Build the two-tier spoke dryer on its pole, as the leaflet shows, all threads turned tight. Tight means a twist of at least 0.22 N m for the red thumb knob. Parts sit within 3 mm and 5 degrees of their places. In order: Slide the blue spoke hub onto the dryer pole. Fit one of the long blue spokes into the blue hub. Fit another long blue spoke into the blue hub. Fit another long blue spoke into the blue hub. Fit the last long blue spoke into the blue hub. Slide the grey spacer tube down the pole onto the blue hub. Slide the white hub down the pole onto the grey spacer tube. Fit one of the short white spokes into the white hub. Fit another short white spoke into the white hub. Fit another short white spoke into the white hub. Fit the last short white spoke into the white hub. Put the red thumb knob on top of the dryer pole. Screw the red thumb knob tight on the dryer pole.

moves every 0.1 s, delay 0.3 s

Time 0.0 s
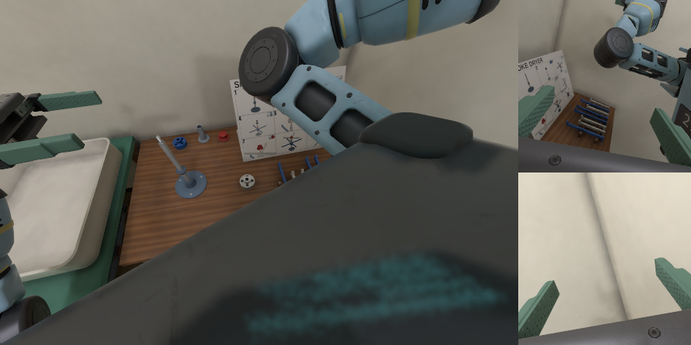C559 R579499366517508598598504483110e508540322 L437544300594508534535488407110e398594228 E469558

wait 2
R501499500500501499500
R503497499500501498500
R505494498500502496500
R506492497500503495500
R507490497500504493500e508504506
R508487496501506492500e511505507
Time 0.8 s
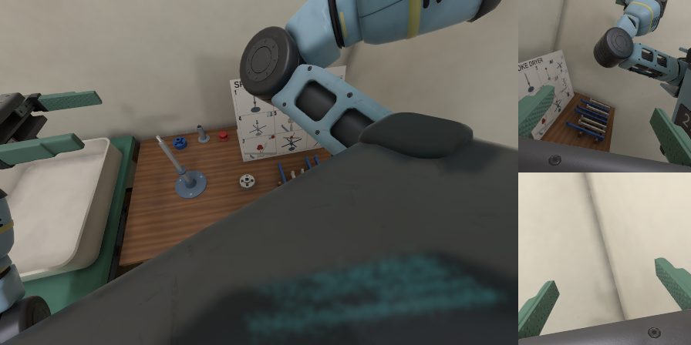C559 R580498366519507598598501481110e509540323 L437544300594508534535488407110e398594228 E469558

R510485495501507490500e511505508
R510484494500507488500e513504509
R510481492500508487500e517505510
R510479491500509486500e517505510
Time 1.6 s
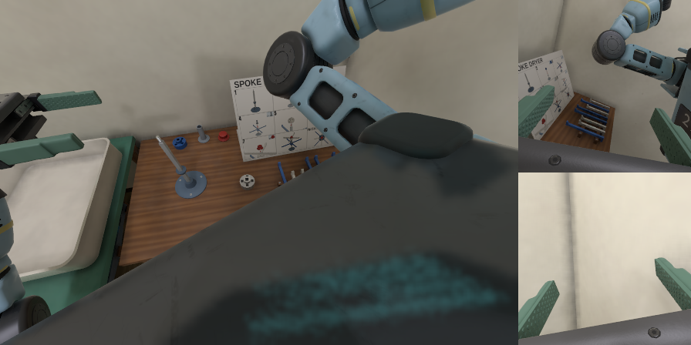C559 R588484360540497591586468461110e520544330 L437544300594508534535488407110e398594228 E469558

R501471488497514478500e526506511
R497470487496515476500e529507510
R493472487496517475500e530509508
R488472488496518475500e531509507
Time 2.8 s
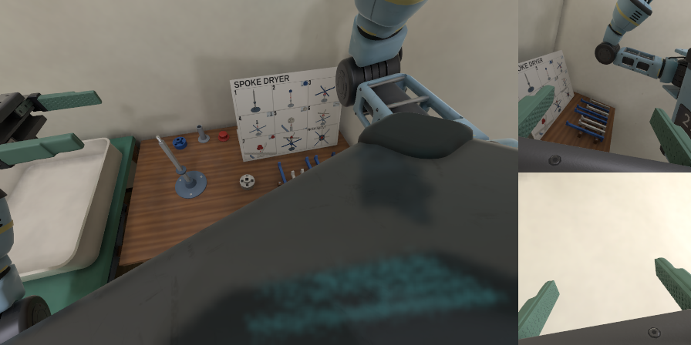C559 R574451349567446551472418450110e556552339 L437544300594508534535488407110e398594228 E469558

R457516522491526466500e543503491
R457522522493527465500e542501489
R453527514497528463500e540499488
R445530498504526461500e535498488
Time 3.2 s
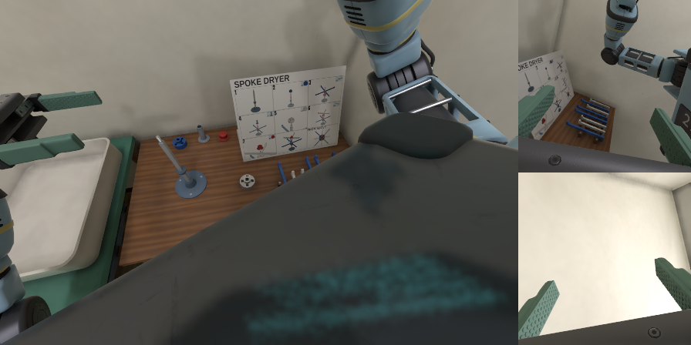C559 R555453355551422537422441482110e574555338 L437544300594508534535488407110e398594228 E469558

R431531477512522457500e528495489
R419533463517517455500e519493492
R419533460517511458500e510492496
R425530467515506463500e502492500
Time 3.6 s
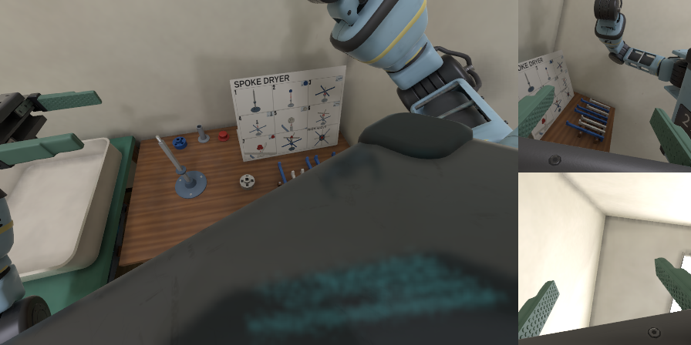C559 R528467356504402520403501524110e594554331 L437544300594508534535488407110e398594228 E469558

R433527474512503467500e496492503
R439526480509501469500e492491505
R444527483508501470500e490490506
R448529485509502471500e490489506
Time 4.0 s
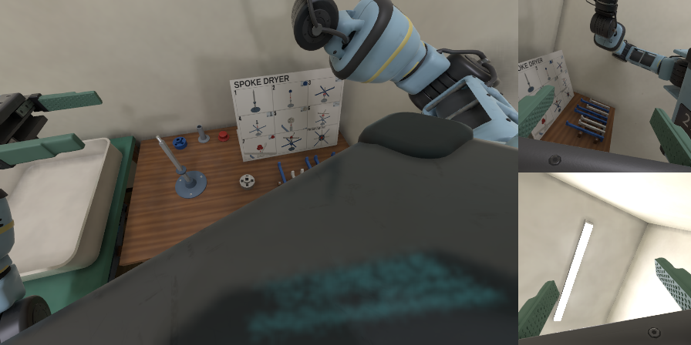C559 R496481343451413502421546541110e595551331 L437545300594508534535488407110e398594228 E469558

R453533486510502472500e490488505
R459536487510502473500
R464538490509502473500
R469540493509503473500
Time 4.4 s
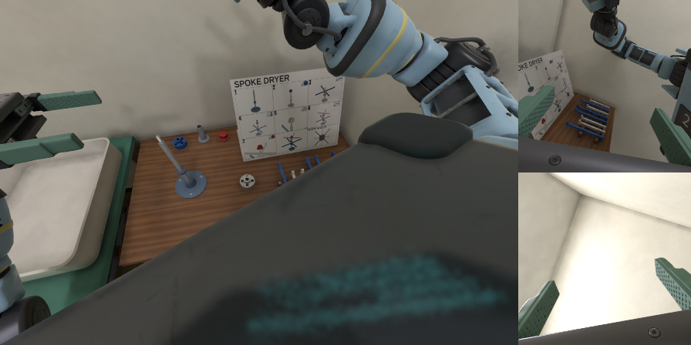C559 R475492338421438496445567549110e593548333 L437544300594508534535488407110e398594228 E469558

R475540495510504474500
R481541498511504475500e492486503
R486541501510504475500
R491539503510504476500
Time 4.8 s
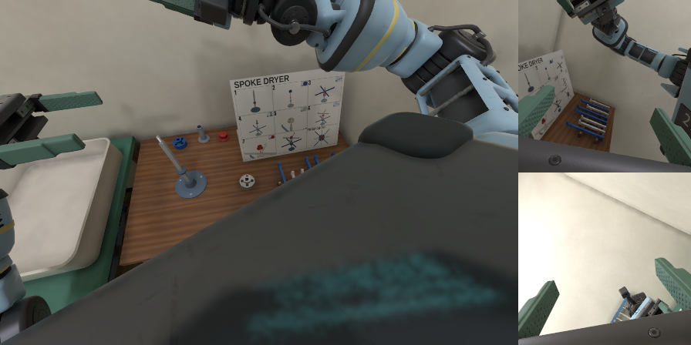C559 R459513334402480494481575563110e587544336 L437545300594508534535488407110e398594228 E469558

R496538505510504477500
R500536507510505478500
R503533509510505479500
R506530511510505479500
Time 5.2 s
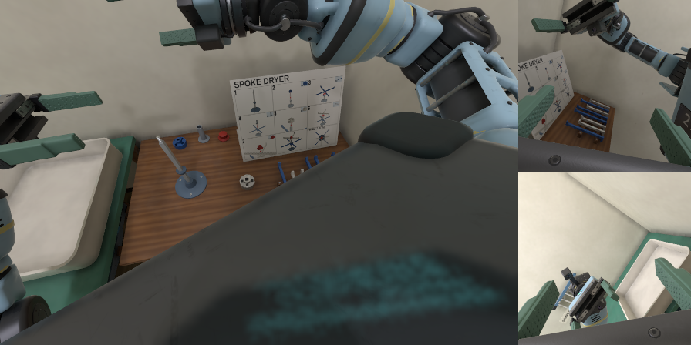C559 R455528335401512499508568573110e584539336 L437545300594508534535488407110e398594228 E469558

R509527512509505480500
R511523512508505482500
R512521512508505483500
R513518512508505484500
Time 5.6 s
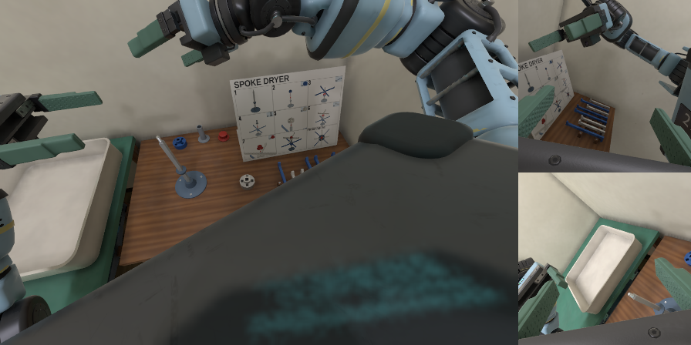C559 R457543340412545512535548581110e581533337 L437545300594508534535488407110e398594228 E469558

R514515511507504485500e496487499
R514512511507504486500
R514510511506504488500
R513509510505504489500
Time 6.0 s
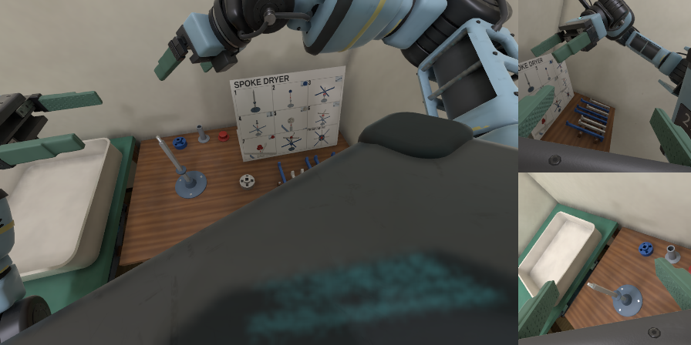C559 R463552345426563524550528582110e579529337 L437545300594508534535488407110e398594228 E469558

R512507509505504490500
R511505508505503491500
R510503506504503493500
R509502505503503494500
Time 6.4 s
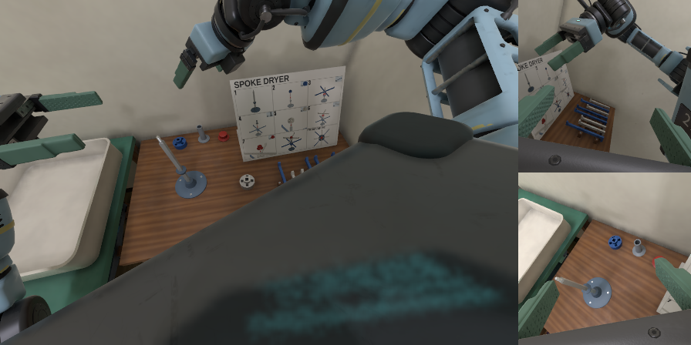C559 R468556350439572533558512580110e578526337 L437545301594508534535488407110e398594228 E469558

R507502504502502495500
R505502504501501496500
R503501502501501498500
R501500501
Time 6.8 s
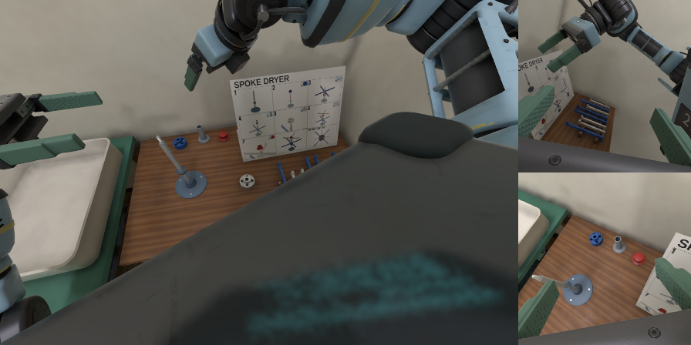C559 R472557352447575539562503579110e577524337 L437545301594508534535488407110e398594228 E469558

hold
hold
R500486500499500498500 L496501498495497506500
R501470500498500496500 L492502496490494514500
R501456499498500495500 L487502493485491520500
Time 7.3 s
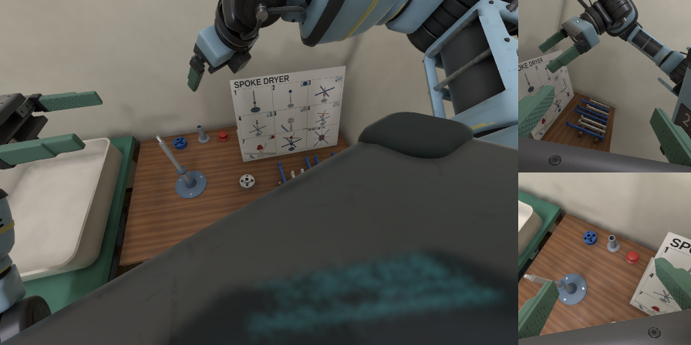C559 R473557353449576540563500578110e577524337 L437545301594508534535488407110e398594228 E469558

R501448499498501494500 L483503491482487524500
R501441499498501495500e483467491 L481502491482483525500
R500439499499501497500 L479502491483480525500
R500438500 L476501491484476523500
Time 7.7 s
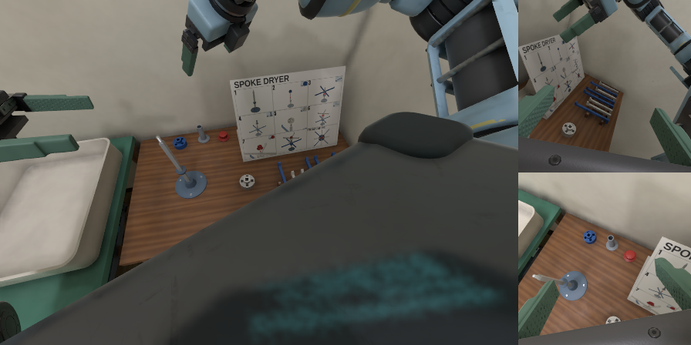C559 R474543353454580538563499578110e572515335 L433546298585535540548481414110e387581224 E469558

R499438500501500502500 L474499491487472519500
R499440501502499504500 L473498491492470515500
R499442501503499505500 L474497492496470512500e487473482
R499451500503500505500 L478496492500474509500e489478481
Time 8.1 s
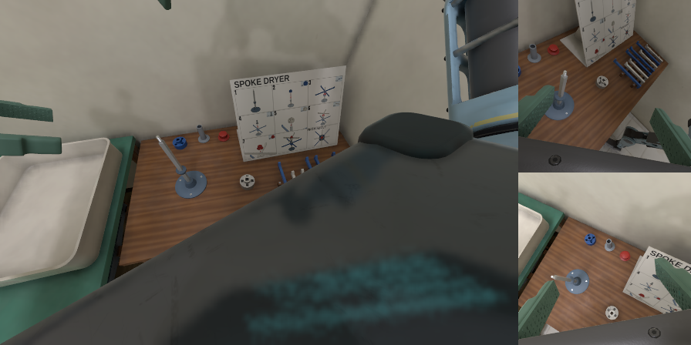C559 R474519352457582537563498577110e567505331 L425546295556568548575484436110e379568222 E469558

R499463500502500505500 L483497493503480506500
R499481501 L491499497503489503500
L497499500501496501500
hold
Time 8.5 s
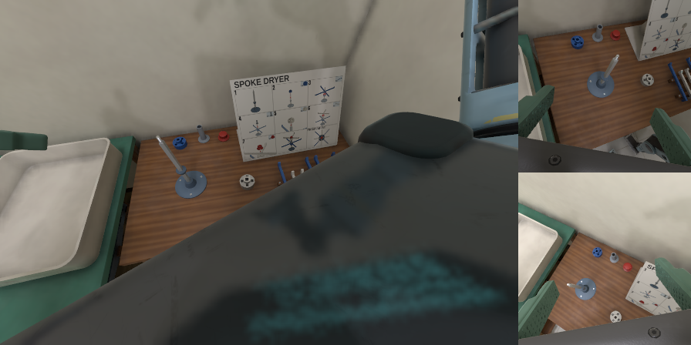C558 R473492352451578540562500578110e562495326 L413545291515579560598498479110e373556213 E469558

hold
hold
B500501495
B499503486
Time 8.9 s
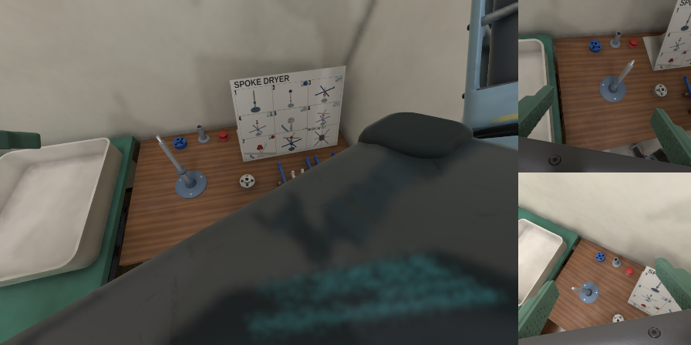C559 R473489352450577540562500578110e561494325 L411544290509578562599500486110e372555213 E469558

B498506476
B497508467
L500500499 B496510458
B496512450
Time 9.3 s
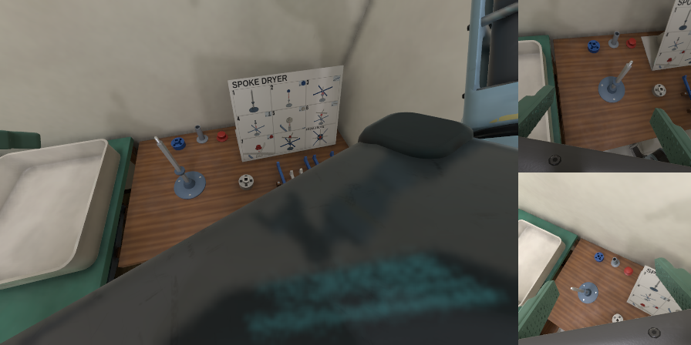C559 R473489352450577540562500578110e562494324 L411544290509578562599500485110e372556214 E469558

B496514443
B495515436
B495516430
B495518426
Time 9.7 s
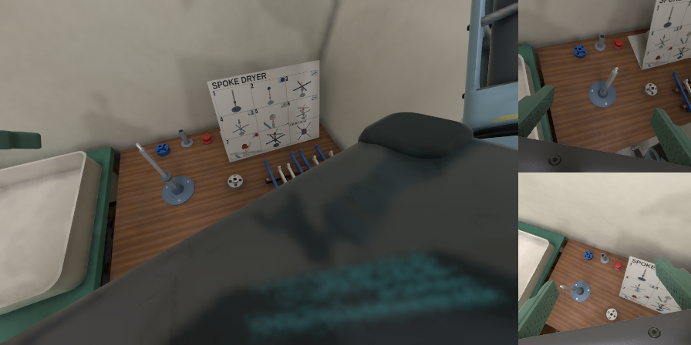C559 R473489352450577540562500578110e563494324 L411544290509578562599500485110e372556215 E469558

B495519423
B494519421
R499500500 B494519420
B495519421
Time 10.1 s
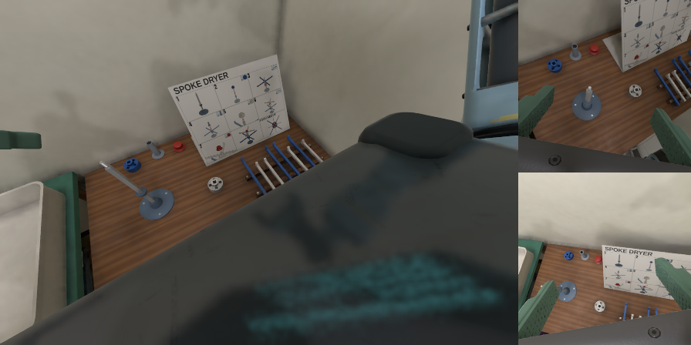C559 R473489352450577540562500578110e561494325 L411544290509578562599500485110e372556213 E469558

B495518422
B495518425
B495517429
B495516434
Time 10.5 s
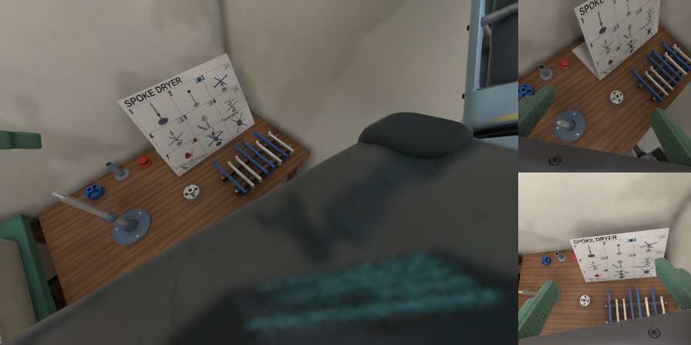C558 R473489352450577540562500578110e561494326 L411544290509578562599500485110e372556213 E469558

B495514440
B496512447
B497511455
B497509464
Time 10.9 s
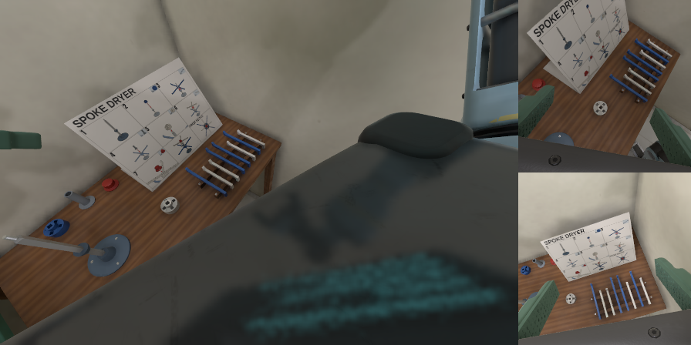C559 R473489352450577540562500578110e563494324 L411544290509578562599500485110e372556215 E469558

B498506473
B499504482
B499502492
hold
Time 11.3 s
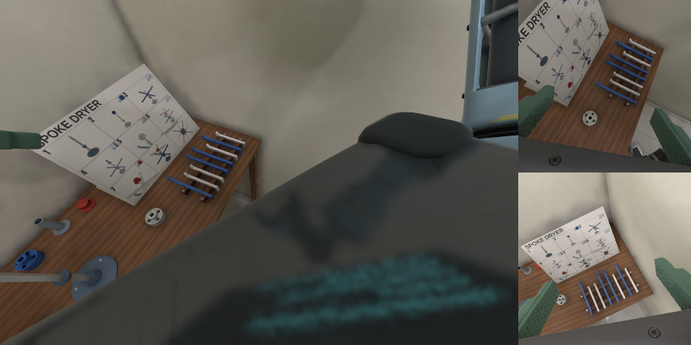C559 R473489352450577540562500578110e562494325 L411544290509578562599500485110e373556214 E469558

hold
hold
hold
R499503501 L500503500
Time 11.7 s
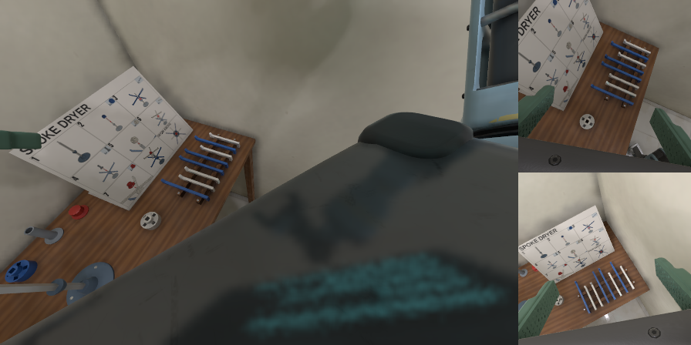C559 R473489352450577540562500578110e561494325 L411544290509578562599500485110e373556213 E469558

R498511502499500500500e494515507 L499511501499500500500e498508501
R498521503499500499500e490530513 L499520501499500499500e496518504
R498528503e489537514 L499525501e495525505
R500524500e492535512 L500523501e496524504
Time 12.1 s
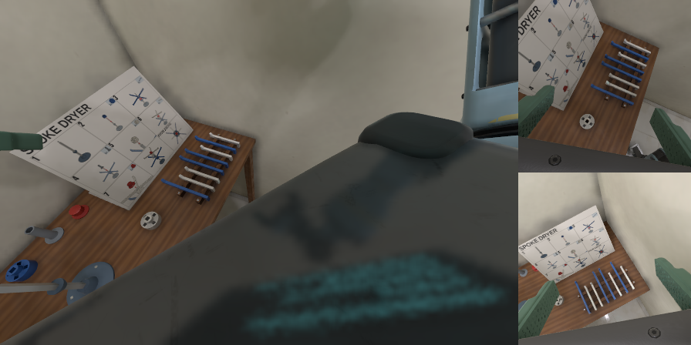C558 R473490352450577539562501578110e561495326 L411545290509578562599500485110e372556212 E469558

R502521498e494531510 L501522499e496523503
R502519497e494528508 L501520499e497521503
R501515498501500501500e493525506 L500516499e497518503
R500508498e492519503 L500508499501500501500e497513506
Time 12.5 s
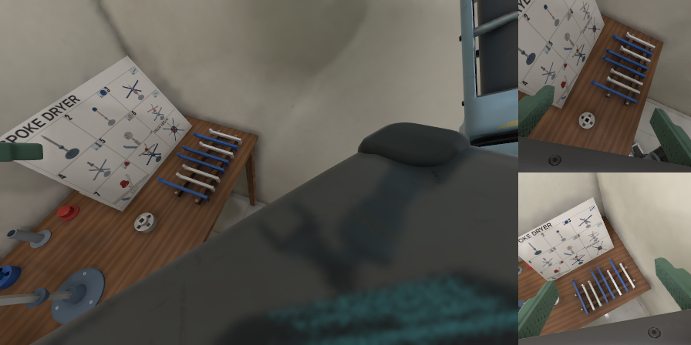C559 R476491348450578539562501578110e561497326 L414545286510578561599499485110e374554209 E469558

R501501498e494509501 Le498505504
R501498498
L500499500
R500502501
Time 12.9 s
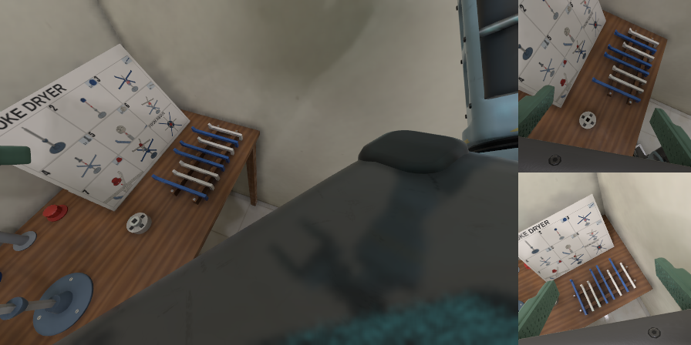C559 R478486344450577540562500578110e559499326 L416541282509578562599500485110e374552208 E469558

hold
E505498
E524490
E555478
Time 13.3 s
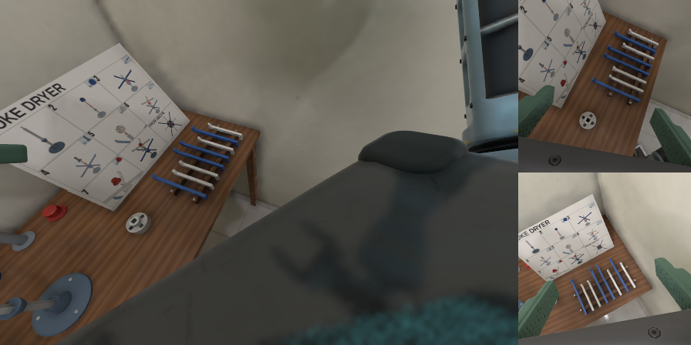C559 R478486344450577540562500578110e559499326 L416541282509578562599500485110e374552208 E469558

E589464
E616453
E631446
E631446
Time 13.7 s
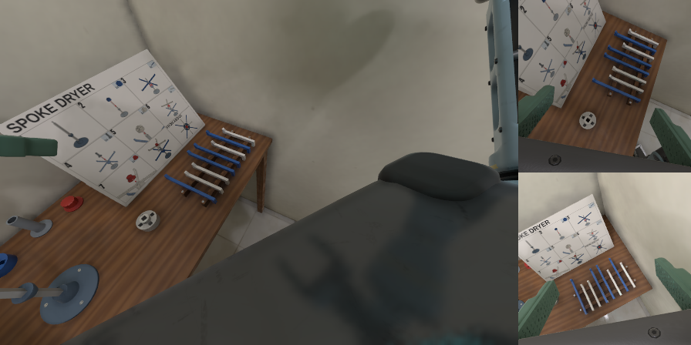C554 R499488346458577548576500565110e575501312 L427543296521578559594500467110e372554231 E479554

E616452
E588464
E552479
hold
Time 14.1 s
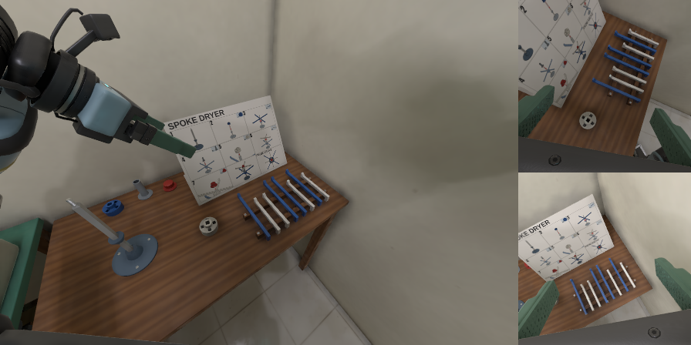C543 R554492330486577562598500522110e605505265 L466547321546578542568500426110e387558289 E508542

hold
hold
hold
hold
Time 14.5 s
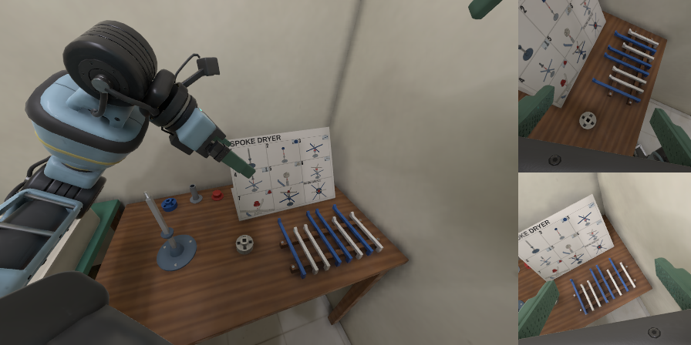C537 R577494314501577564600500498110e611507238 L489549326555578530548500412110e405560314 E521537

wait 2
Le490489497
Le481479494
L500500499e480476493
Le483478493
Le484477492
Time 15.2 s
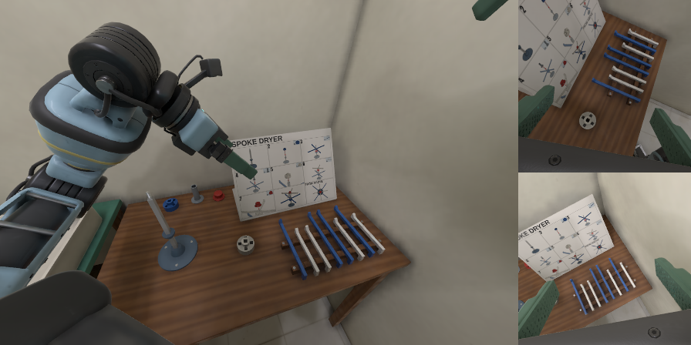C537 R577494314501577564600500498110e611507238 L490549326555578530548500412110e403559313 E522537

Le486478492
Le488480492
Le489480492
Le489480492
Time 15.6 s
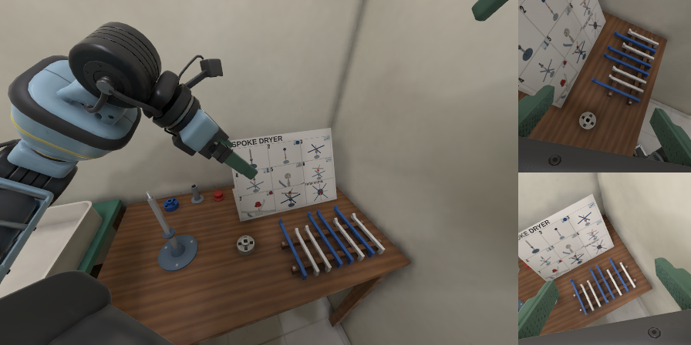C537 R577494314501577564600500497110e611507238 L490549325555578530548500412110e394546310 E522537

Re500500500 Le491481492
Le492480491
L499501500500501501500e494482492
Le494483492
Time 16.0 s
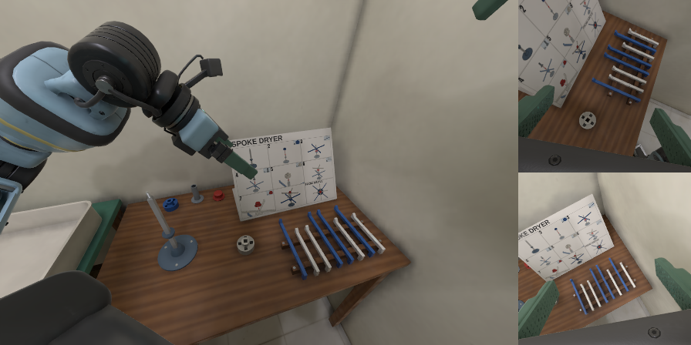C537 R577494314501577564600500498110e611507238 L490549325555578530548499412110e390537306 E522537

L500500500500500500500
hold
hold
L493510508502500505496
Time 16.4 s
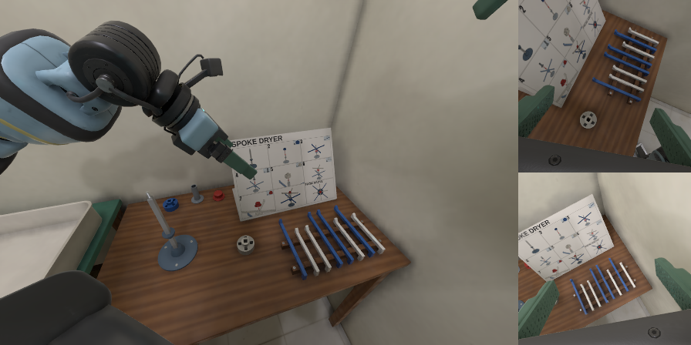C537 R577494314501577564600500498110e611507238 L490549326555578530548500412110e387531303 E522537

L484520516503500510489
L477529524503499514500
L473534529504499517493e499503500
L472538532504500517500
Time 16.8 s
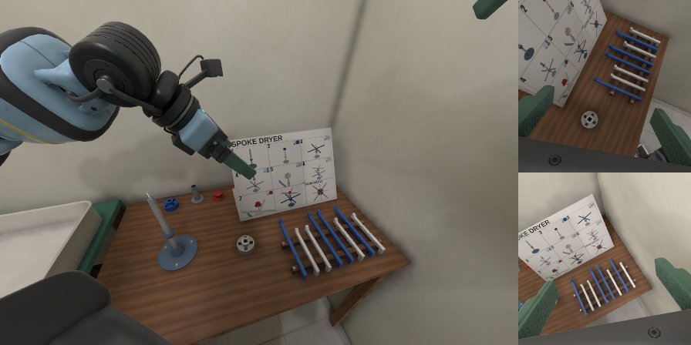C537 R577494314501577564600500498110e611507238 L487552328551580531548504412100e387532303 E522537

L472538533503500514494
L474540535502499509500
L476539535501499504493
L478539535
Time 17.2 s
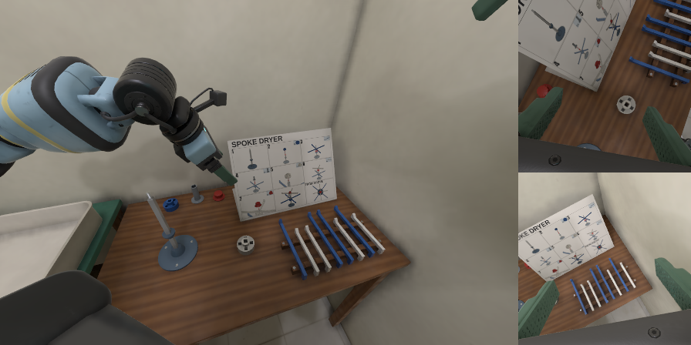C537 R577494314501577564600500498110e611507238 L477565339534587535546517413092e386534303 E522537

L480539535499500500495
L482539534497500499500
L484540534496501498494e503510503
L486542534495503496500e507510506
